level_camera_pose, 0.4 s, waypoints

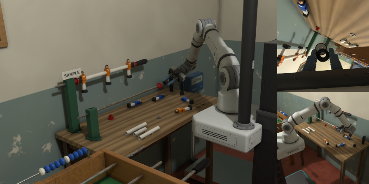R 152 544 1887, -76 38 -53, 65 50 -57, 28. Base. Camera 692, -2 30 95, 100 5 0
R538636722424538447565550443028 B500500500

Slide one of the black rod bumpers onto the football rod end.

R535638723424538448565551443022
